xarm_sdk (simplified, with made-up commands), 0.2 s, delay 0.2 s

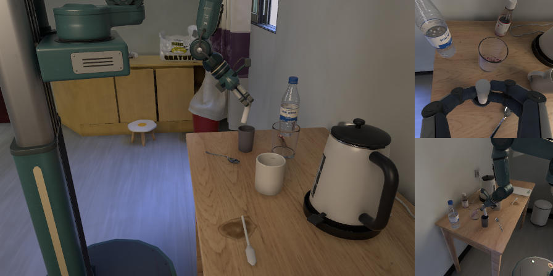R 522 -39 165, 61 -32 -73, -32 -94 15, 14, tips 0 -16 108, 10 14 109, -10 12 109. Camera 76 -888 496, 30 85 -43, 94 -33 0
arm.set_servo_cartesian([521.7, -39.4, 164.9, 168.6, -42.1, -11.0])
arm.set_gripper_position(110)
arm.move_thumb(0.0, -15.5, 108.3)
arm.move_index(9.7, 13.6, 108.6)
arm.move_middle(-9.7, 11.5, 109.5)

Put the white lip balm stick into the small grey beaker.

arm.set_servo_cartesian([528.5, -51.6, 160.0, 179.4, -45.2, -24.3])
arm.set_gripper_position(0)
arm.move_thumb(0.0, -11.4, 106.9)
arm.move_index(9.7, 11.8, 108.1)
arm.move_middle(-9.7, 6.8, 107.5)
